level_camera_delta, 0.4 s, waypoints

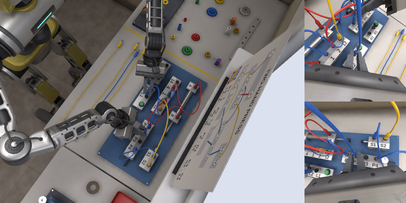R 48 1071 246, 63 77 -12, -20 0 -98, 11. L 67 1072 416, -7 77 -63, -99 0 11, 11. Base. Camera 1163, 8 94 33, 100 -8 0

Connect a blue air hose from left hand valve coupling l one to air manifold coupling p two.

R501511501500500500489 L500508501500500500489 B500500500
